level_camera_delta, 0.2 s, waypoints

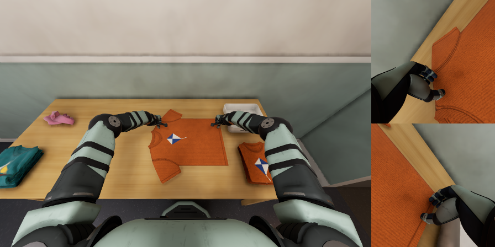R 227 705 537, 0 100 1, -1 -1 100, 33, tips 13 16 105, 18 62 106, 3 62 105, -10 62 102. L -187 706 533, 0 100 0, 0 0 -100, 32, tips 13 -18 104, 17 -62 105, 3 -62 105, -10 -62 102. Base. Head 0 52. Camera 734, 0 79 61, 100 0 0

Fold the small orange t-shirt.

R499510500500500500501t500500500i500500500m500500500r500500500 L499511501500500500499t500500500i500500500m500499500r500500500 B500500500
